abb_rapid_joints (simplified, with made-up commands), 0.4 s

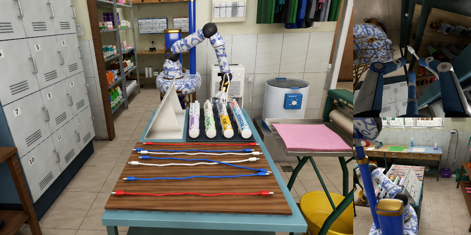R joints -58 56 11 112 -60 37 146, 284 310 749, 29 -27 -92, 85 -36 37, 32, tips 0 -24 147, 21 12 147, -21 12 147. Torso joints 563. Base. Camera 1854 112 1345, -93 -5 -37, -4 100 -4
MoveAbsJ [-58.3,55.8,11.3,111.8,-59.8,37.0,145.7], v10, fine, tool0;
g_MoveTo 31.8;
Set_thumb [0.0,-24.1,146.7];
Set_index [20.5,12.3,146.9];
Set_middle [-20.6,11.7,146.5];
Set_torso [563.5];
Set_base [0.0,0.0,0.0];

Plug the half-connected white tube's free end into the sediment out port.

MoveAbsJ [-54.9,63.8,9.2,107.3,-63.0,30.8,144.7], v200, fine, tool0;
g_MoveTo 32.0;
Set_thumb [0.0,-24.5,146.7];
Set_index [20.6,12.4,146.8];
Set_torso [562.4];
Set_base [0.0,0.2,0.0];
